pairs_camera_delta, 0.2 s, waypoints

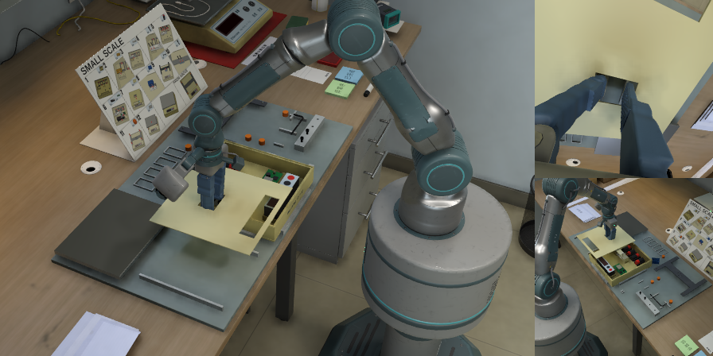R -142 63 1665, -4 80 59, -42 52 -74, 29. Base. Camera 1259, 1 -75 -66

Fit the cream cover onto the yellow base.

position x=+23 y=-37 z=+36 rotation rx=+0.4 ry=+0.6 rz=-0.6 grip=+4 | base forward=+0 left=+0 turn_left=+0.0
